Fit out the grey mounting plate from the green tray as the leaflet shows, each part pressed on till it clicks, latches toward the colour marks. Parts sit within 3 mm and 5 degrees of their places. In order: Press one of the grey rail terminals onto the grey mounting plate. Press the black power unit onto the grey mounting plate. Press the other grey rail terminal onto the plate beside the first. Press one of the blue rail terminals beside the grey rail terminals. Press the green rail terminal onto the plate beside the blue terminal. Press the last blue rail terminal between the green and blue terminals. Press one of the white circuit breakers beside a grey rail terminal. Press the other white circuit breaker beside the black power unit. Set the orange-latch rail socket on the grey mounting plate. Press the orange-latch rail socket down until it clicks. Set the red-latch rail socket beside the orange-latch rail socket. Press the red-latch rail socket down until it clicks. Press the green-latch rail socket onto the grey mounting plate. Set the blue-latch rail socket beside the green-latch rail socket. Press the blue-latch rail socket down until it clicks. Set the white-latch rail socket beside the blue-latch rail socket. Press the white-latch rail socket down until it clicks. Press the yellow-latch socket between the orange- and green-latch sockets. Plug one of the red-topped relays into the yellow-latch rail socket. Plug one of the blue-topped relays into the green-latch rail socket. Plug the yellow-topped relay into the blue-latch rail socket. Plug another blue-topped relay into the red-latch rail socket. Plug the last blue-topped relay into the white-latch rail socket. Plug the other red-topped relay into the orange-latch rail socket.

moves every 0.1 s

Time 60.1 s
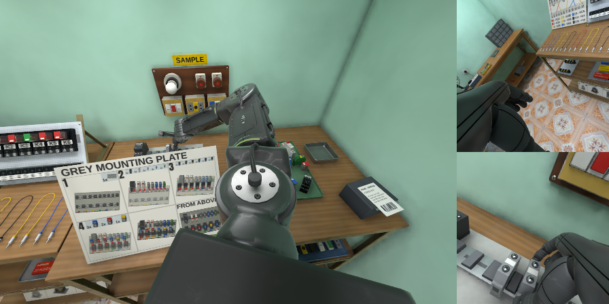C542 R440637406465594494487501599031t512509604i514567605m506538553r492536547l482535543e517557356 L376559195500600500597500474081t513510603i518411604m503410605r489410602l476412586e439521124 E425543

R501510500
R501511500
R501513500
R501514500
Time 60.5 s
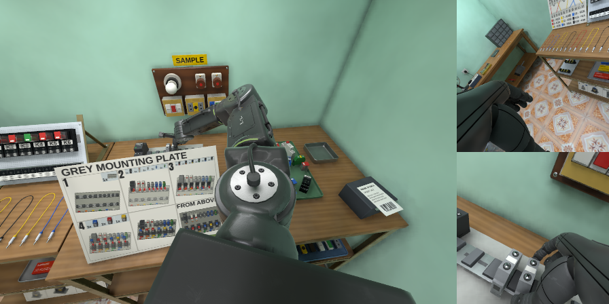C542 R440639406465593494487501599031t515509604i515567605m506538553r492536547l482535543e515558356 L376559195500600500597500474081t513510603i518411604m503410605r489410602l476412586e438521125 E425543

R501514500
R501515500
R500501501500500500500
hold
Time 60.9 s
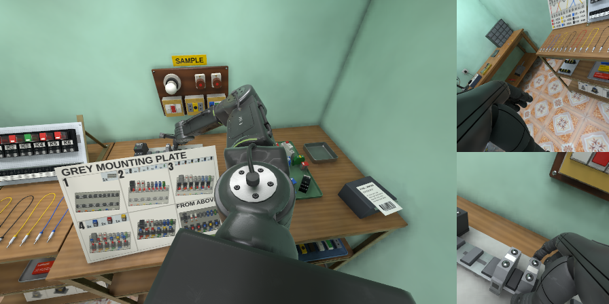C542 R440639407464593495487501599031t515510604i515568605m506538553r492536547l482535543e514558357 L376559195500600500597500474081t513510603i518411604m503410605r489410602l476412586e438521125 E425543

R499501501
hold
hold
hold
R500502499499500499500t501523497i501478496
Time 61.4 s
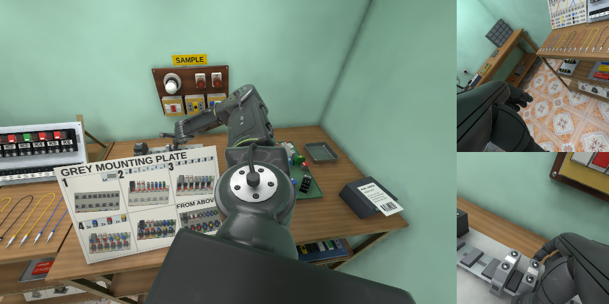C542 R440638406465593495487501599031t514509604i514567605m506538553r492536547l482535543e516558356 L376559195500600500597500474081t513510603i518411604m503410605r489410602l476412586e438521124 E425543

Rt500508500i500492500
R500501499t500499500i500501500
R500499499500500500500t500499500
R500493499t501498500i501501500
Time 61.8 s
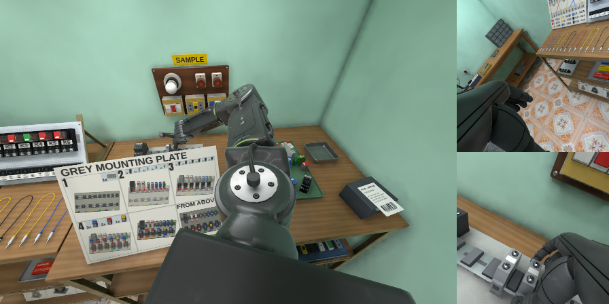C542 R440638406465594494487502599034t514507604i514569605m506538553r492536547l482535543e516557356 L376559195500600500597500474081t513510603i518411604m503410605r489410602l476412586e439521124 E425543

R502485499t501498500i501502500
R508476498t500494499i500505500m500499501r500499501l500500501
R517471496500501499500t499492500i499509500m500499504l501498502
R532471494500502498500t499495500i499507500m500500505r500498505l500498504
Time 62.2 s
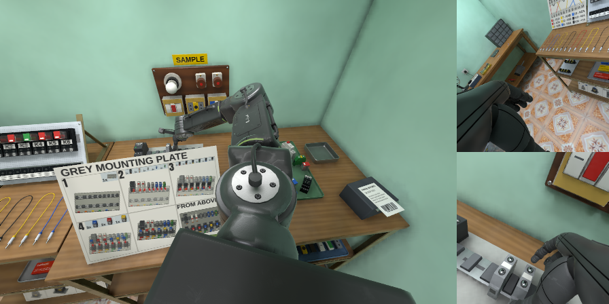C542 R442633405465594494488502599042t514501604i514575605m506537554r492535548l482534544e521556355 L377559195500600500597500474081t513510603i518411604m503410605r489410602l476412586e439521124 E425543

R546474491501503496500m500500505r500499504l500499503
R559480489501503495500t499501500i499501500m500500505l500500502
R567485488501504495500i499500500r500500502l501500501
R571489487500504494500m499499503l500500501e560499476
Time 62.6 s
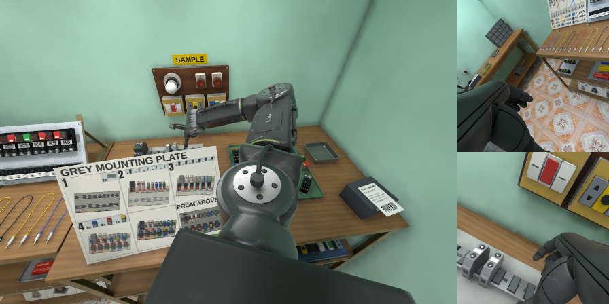C542 R459626403469595497491501600046t513500604i513578605m506537560r492534552l482533547e538554351 L376559195500600500597500474081t513510603i518411604m503410605r489410602l476412586e439521124 E425543

R573493487500504494500r500500502l500500501
R573496486500504494500l500500501
R573499486500504494500m500500501r500500502l500500501
R573499486500505494500l500500501e546492466
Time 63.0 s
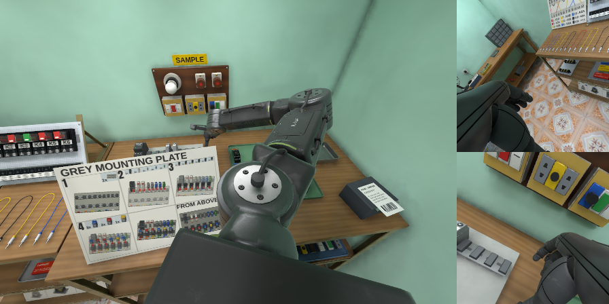C542 R482624399475597498496501600045t512500604i512578605m505536562r492534554l482533548e556553342 L376559195500600500597500474081t513510603i518411604m503410605r489410602l476412586e439521124 E425543

R573499487500505494500l500500501e543491463
R574499487500505494500r500500501l501500501e541489462
R574500487500504494500l501500501e537486461
R573500487500504494500e532484462
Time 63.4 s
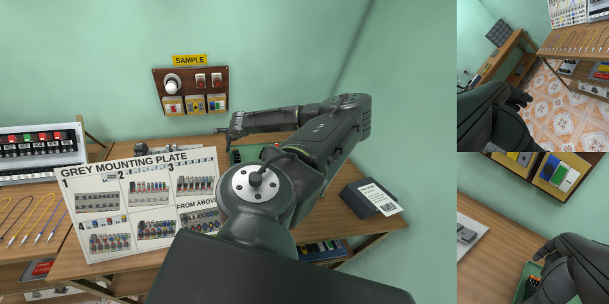C542 R505624395481598500502500600045t512500604i512578605m505536563r492534555l482533549e569551330 L376559195500600500597500474081t513510603i518411604m503410605r489410602l476412586e438521124 E425543

R573500487500504494500l500500501e528482462
R573499487499505494500e525481462
R573499487499505494500e519474466
R573499487499505493500e510463474
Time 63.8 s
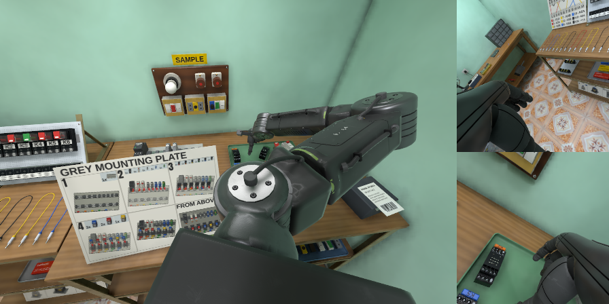C542 R529624391488599500507500600045t512500604i512578605m505536563r492534555l482533550e578544318 L376558195500600500597500474081t513510603i518411604m503410605r489410602l476412586e438521124 E425543

R573500487500505493500e500455484
R573501488500505493500e494454490
R571502488500504494500e494463492
R567503488499504495500
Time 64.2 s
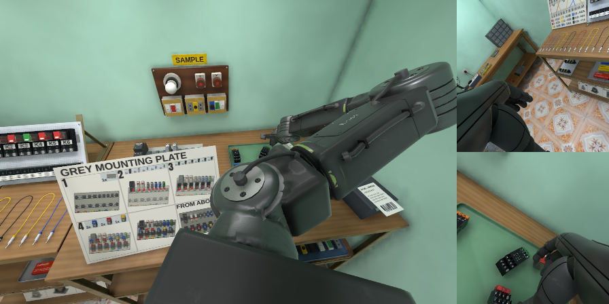C542 R552624387495600501512500599045t512500604i512578605m505536563r492534555l482533550e578531314 L376559195500600500597500474081t513510603i518411604m503410605r489410602l476412586e438521124 E425543

R559505489499504495500
R544510492
R529513495
R515512497
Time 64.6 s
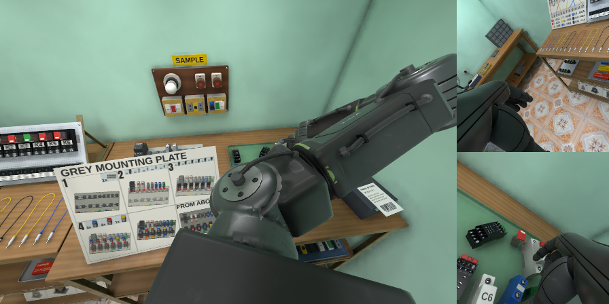C542 R568627384499600500515500599045t512500604i512578605m505536563r492534555l482533550e578530311 L376559195500600500597500474081t513510603i518411604m503410605r489410602l476412586e438521124 E425543

hold
hold
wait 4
R499500500
hold
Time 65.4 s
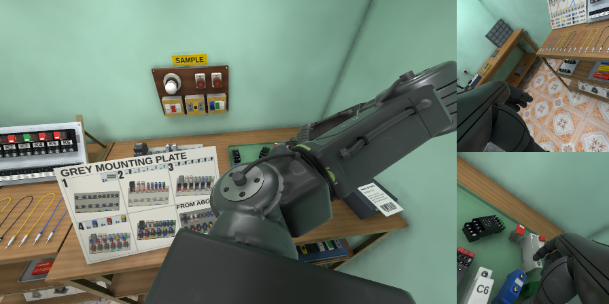C542 R570629384500600500515500599045t512500604i512578605m505536563r492534555l482533550e579531311 L376559195500600500597500474081t513510603i518411604m503410605r489410602l476412586e438521124 E425543

hold
hold
R500505499
R500511499500500499500
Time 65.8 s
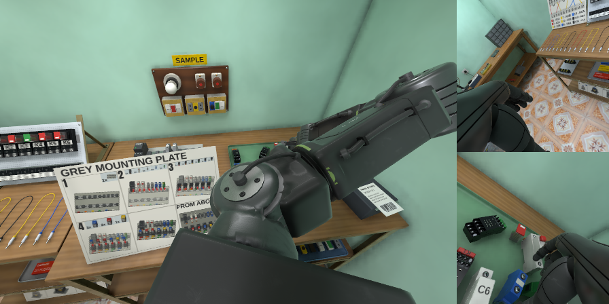C542 R570630384500600500515500599045t512500604i512578605m505536563r492534555l482533550e579532311 L376559195500600500597500474081t513510603i518411604m503410605r489410602l476412586e438521124 E425543

R500519499
R500523499
R500523499
R500520499
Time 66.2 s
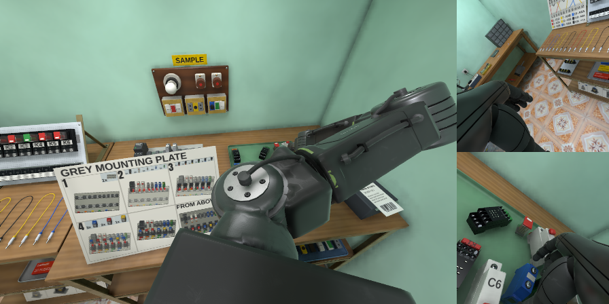C542 R570637384500600500515500599045t512500604i512578605m505536563r492534555l482533550e581538311 L376559195500600500597500474081t513510603i518411604m503410605r489410602l476412586e438521124 E425543

R500513499
hold
hold
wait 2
Rt500506500i500495500
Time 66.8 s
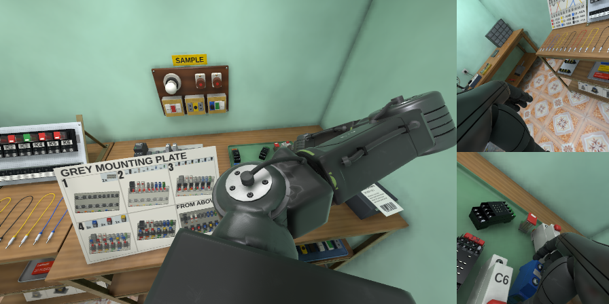C542 R570640384500600500515500599045t512500604i512578605m505536563r492534555l482533550e581542311 L376559195500600500597500474081t513510603i518411604m503410605r489410602l476412586e438521124 E425543

hold
Ri500495500
Rt500505500i500495500
Rt500504500i500495500
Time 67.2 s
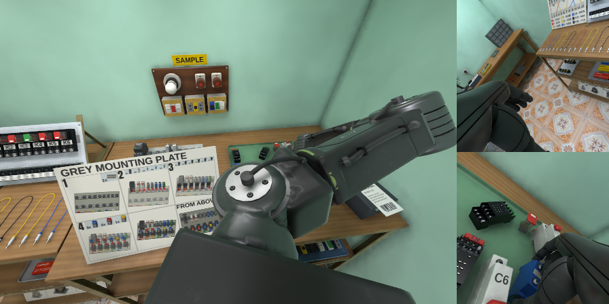C542 R570640384500600500515500599037t512506604i512573605m505536563r492534555l482533550e581542311 L376559195500600500597500474081t513510603i518411604m503410605r489410602l476412586e438521124 E425543

Rt500504500i500495500
Rt501500500i500499500
Rt501509500i501490500m500500499r500500499l500500499
Rt501518498i502481498m500500497r500500497l500500498
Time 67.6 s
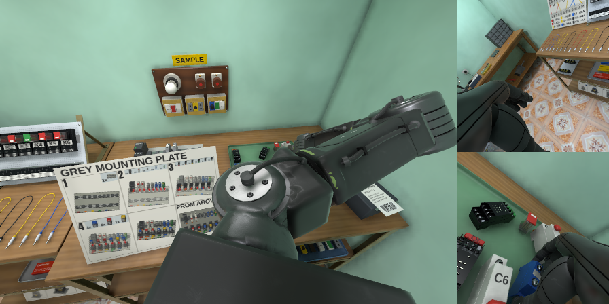C542 R570640384500600500515500599032t513508604i513569605m505536562r492534555l482533550e581542311 L376559195500600500597500474081t513510603i518411604m503410605r489410602l476412586e438521124 E425543

Rt501525496i502476495l501500498
R500496500i502477495m500500497l501500498
R500490500t502526495i503475494m500500497r500500498l501501498
R500480500i503476495r500500498
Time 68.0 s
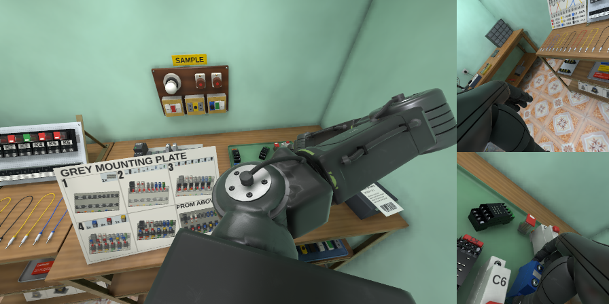C542 R570638384501600500515500599031t512509604i513568605m505537558r492534552l483533547e581541311 L376559195500600500597500474081t513510603i518411604m503410605r489410602l476412586e438521124 E425543

R500469499m500500497r500500498l500500498
R499458499
R496448500501500500500m500500497r500500498l500500498e483447499
R483449502503499500500e478447503
